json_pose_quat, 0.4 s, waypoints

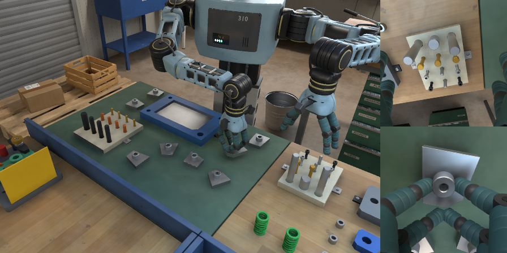R 445 104 924, 0 0 -100, 50 87 0, 17, tips 19 -17 131, 19 17 131, -19 5 127, -19 -6 127. L 525 320 1086, 0 0 -100, -50 -86 0, 112, tips 19 66 131, 19 -66 131, -19 -66 131, -19 66 131. Base. Camera 1252 257 1570, -77 -28 -57, -35 94 1
{"right": {"position": [0.445, 0.104, 0.924], "rotation": [0.001, 0.258, 0.966, -0.001], "gripper": 0.017, "thumb": [0.019, -0.017, 0.131], "index": [0.019, 0.017, 0.131], "middle": [-0.019, 0.005, 0.127], "ring": [-0.019, -0.006, 0.127]}, "left": {"position": [0.525, 0.320, 1.086], "rotation": [0.001, 0.966, -0.260, 0.000], "gripper": 0.112, "thumb": [0.019, 0.066, 0.131], "index": [0.019, -0.066, 0.131], "middle": [-0.019, -0.066, 0.131], "ring": [-0.019, 0.066, 0.131]}, "base": [0.000, 0.000, 0.000]}

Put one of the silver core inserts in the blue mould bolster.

{"right": {"position": [0.384, -0.015, 0.949], "rotation": [0.001, 0.086, 0.996, 0.001], "gripper": 0.003, "thumb": [0.019, -0.001, 0.125], "index": [0.019, -0.007, 0.120], "middle": [-0.019, -0.006, 0.121], "ring": [-0.019, 0.006, 0.122]}, "left": {"position": [0.525, 0.319, 1.086], "rotation": [0.000, 0.966, -0.260, 0.000]}}
